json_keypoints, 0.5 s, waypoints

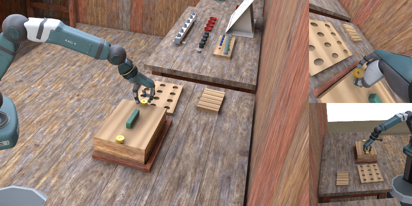R 650 -190 104, 0 0 -100, 94 -33 0, 19, tips 9 22 124, 22 68 126, 6 44 70. Base. Camera 197 -1298 858, 35 77 -54, 92 -38 6
{"arm": {"points": [650.7, -190.6, 224.4, 631.9, -183.7, 104.5, 668.9, -196.8, 104.3], "thumb": [9.1, 22.1, 124.5], "index": [22.2, 68.5, 125.7], "middle": [6.5, 44.4, 69.7]}, "base": [0.0, 0.0, 0.000]}

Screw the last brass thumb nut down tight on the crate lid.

{"arm": {"points": [650.8, -190.6, 224.4, 641.0, -187.0, 104.4, 659.8, -193.7, 104.4], "thumb": [5.9, 38.5, 123.8], "index": [26.2, 51.7, 122.7], "middle": [6.5, 44.3, 68.9]}}
